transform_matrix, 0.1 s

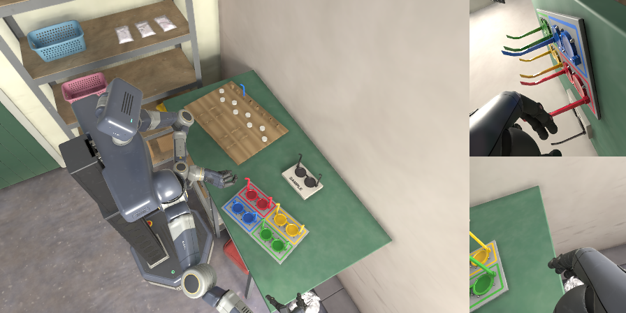R 255 -689 126, 20 71 -67, 84 -48 -26, 96, tips 15 -12 123, 21 106 124, 4 106 125, -13 107 122, -28 104 102. L 378 -152 100, 95 5 -30, -6 100 -4, 19, tips 15 -30 124, 24 -64 125, 6 -64 125, -10 -40 66, -21 -39 60. Base. Camera 19 -727 1274, 30 46 -83, 84 -54 0
right matrix: 0.507 0.838 0.199 0.255 0.511 -0.479 0.714 -0.689 0.694 -0.260 -0.671 0.126; gripper: 0.096; thumb: 0.015 -0.012 0.123; index: 0.021 0.106 0.124; middle: 0.004 0.106 0.125; ring: -0.013 0.107 0.122; little: -0.028 0.104 0.102
left matrix: -0.293 -0.064 0.954 0.378 -0.057 0.997 0.050 -0.152 -0.954 -0.040 -0.296 0.100; gripper: 0.019; thumb: 0.015 -0.030 0.124; index: 0.024 -0.064 0.125; middle: 0.006 -0.064 0.125; ring: -0.010 -0.040 0.066; little: -0.021 -0.039 0.060
base: 0.000 0.000 0.000

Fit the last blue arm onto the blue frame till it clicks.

right matrix: 0.508 0.838 0.199 0.256 0.510 -0.479 0.714 -0.687 0.694 -0.261 -0.671 0.126
left matrix: -0.294 -0.063 0.954 0.379 -0.056 0.997 0.048 -0.151 -0.954 -0.040 -0.297 0.100; ring: -0.010 -0.040 0.065; little: -0.021 -0.039 0.059
base: 0.005 0.053 0.000
